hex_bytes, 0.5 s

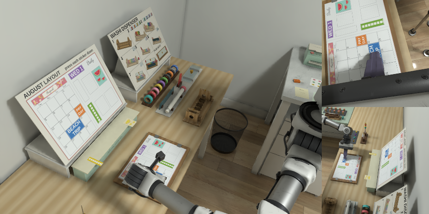R 36 873 615, 27 79 55, 90 0 -43, 0. Camera 908, 4 65 76, 100 -7 0

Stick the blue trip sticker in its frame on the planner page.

7DF7FA816800800800FFF
